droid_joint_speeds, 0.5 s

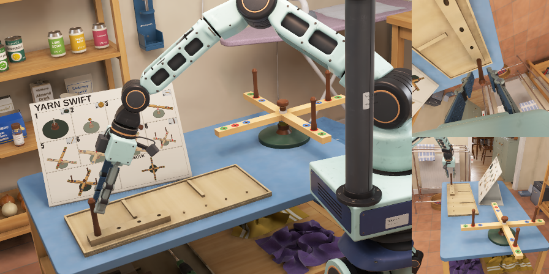R joints -37 55 38 83 -33 29 -10, 307 628 940, -1 44 -90, -100 -3 0, 39. Torso joints 411. Camera -1073 648 1677, 89 -19 -40, -25 -96 -9

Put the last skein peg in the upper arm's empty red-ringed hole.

[-0.10, 0.16, -0.07, -0.14, -0.03, -0.05, 0.01, 0.72, 0.000]
